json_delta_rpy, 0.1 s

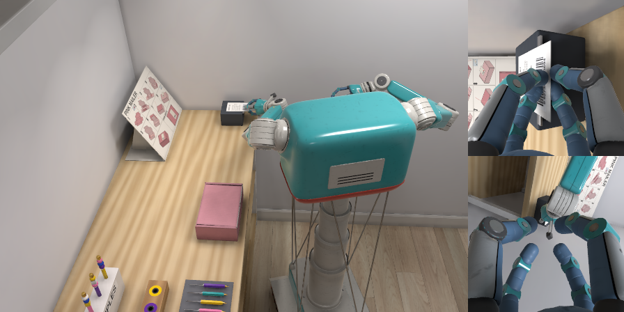R 438 -130 1056, 14 90 -41, 61 25 75, 27, tips 0 -21 123, 20 0 123, 0 20 123, -20 0 123. L 674 221 928, 73 58 -37, 40 -79 -46, 14, tips 0 14 124, 6 0 124, 0 -13 126, -8 0 124. Base. Camera -1194 543 2196, 76 -9 -64, -16 -99 -5

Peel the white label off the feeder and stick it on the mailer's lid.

{"left": {"grip": 0.00, "thumb": {"thumb_x": 0.0, "thumb_y": -2.6, "thumb_z": -0.7}, "index": {"index_x": -1.8, "index_y": 0.0, "index_z": 0.2}, "middle": {"middle_x": 0.0, "middle_y": -3.3, "middle_z": 0.2}, "ring": {"ring_x": 1.4, "ring_y": 0.0, "ring_z": -0.6}}}
